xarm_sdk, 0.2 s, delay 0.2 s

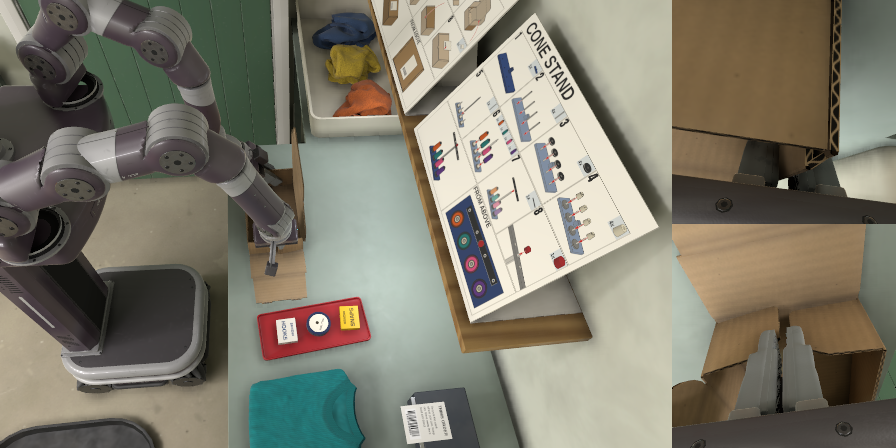R 498 -95 60, 0 31 -95, -100 -5 -2, 7. L 501 124 39, 64 8 -76, -9 100 3, 13. Base. Camera 509 -706 1075, 11 54 -83, 99 -10 7
right.set_servo_cartesian([497.7, -95.3, 59.7, -178.8, 17.9, -86.8])
right.set_gripper_position(68)
left.set_servo_cartesian([500.6, 123.9, 38.5, 177.6, 40.1, -176.5])
left.set_gripper_position(122)
base.move(0.0, 0.0, 0.0)

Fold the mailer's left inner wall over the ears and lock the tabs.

right.set_servo_cartesian([494.6, -93.4, 48.1, -179.5, 18.0, -86.8])
right.set_gripper_position(91)
left.set_servo_cartesian([502.5, 124.0, 29.3, 177.1, 44.1, -176.1])
left.set_gripper_position(95)
base.move(0.0, 0.1, 0.0)
